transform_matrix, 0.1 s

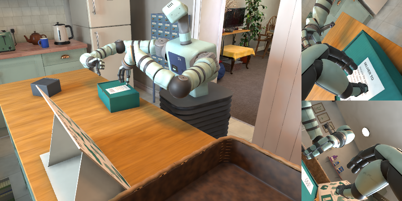R 561 -93 157, 5 85 -52, -28 51 82, 36, tips 13 15 105, 18 64 105, 3 64 106. L 471 28 117, 8 -6 -100, -19 98 -7, 30, tips 14 -16 105, 18 -59 105, 3 -60 106. Base. Camera 825 1113 522, -39 -82 -41, -90 43 -1
right matrix: -0.960 -0.278 0.045 0.561 -0.107 0.508 0.855 -0.093 -0.261 0.815 -0.517 0.157; gripper: 0.036; thumb: 0.013 0.015 0.105; index: 0.018 0.064 0.105; middle: 0.003 0.064 0.106
left matrix: -0.979 -0.188 0.080 0.471 -0.193 0.980 -0.057 0.028 -0.067 -0.071 -0.995 0.117; gripper: 0.030; thumb: 0.014 -0.016 0.105; index: 0.018 -0.059 0.105; middle: 0.003 -0.060 0.106
base: 0.000 0.000 0.000

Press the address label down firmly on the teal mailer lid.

right matrix: -0.959 -0.278 0.046 0.559 -0.107 0.508 0.855 -0.093 -0.261 0.815 -0.517 0.166; gripper: 0.040; thumb: 0.013 0.013 0.105; index: 0.018 0.066 0.105; middle: 0.003 0.066 0.106
left matrix: -0.979 -0.188 0.080 0.470 -0.193 0.979 -0.058 0.055 -0.068 -0.073 -0.995 0.145; gripper: 0.041; thumb: 0.013 -0.012 0.105; index: 0.018 -0.065 0.105; middle: 0.003 -0.066 0.105
